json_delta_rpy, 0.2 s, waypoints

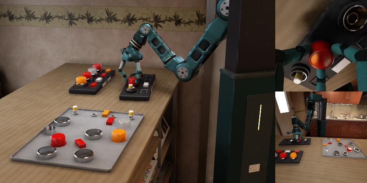R 387 329 903, -1 -1 -100, -23 -97 1, 46, tips 0 -30 153, 27 15 153, -29 17 153. Base. Camera -1273 780 1405, 91 -26 -31, -28 -96 -1

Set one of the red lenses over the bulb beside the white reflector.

{"arm": {"position": {"x": 0.1, "y": 0.1, "z": 0.9}, "grip": 0.35, "thumb": {"thumb_x": 0.0, "thumb_y": -3.0, "thumb_z": -1.0}, "index": {"index_x": 3.0, "index_y": 2.0, "index_z": -1.0}, "middle": {"middle_x": -3.0, "middle_y": 2.0, "middle_z": -1.0}}}
